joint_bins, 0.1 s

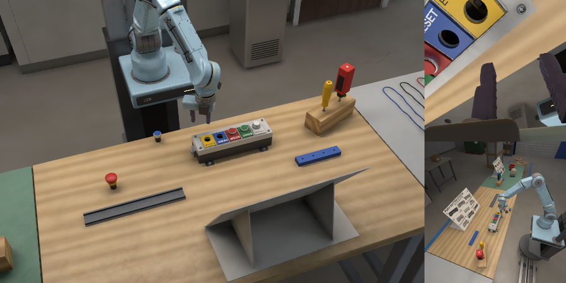R joints 1 31 16 102 -26 57 34, 557 89 118, 0 0 -100, -50 -87 0, 41. Torso joints 508. Base. Camera 1671 -256 1170, -67 22 -70, 33 95 -2

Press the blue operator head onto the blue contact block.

141 122 131 140 129 122 121 144 128 128 128 128
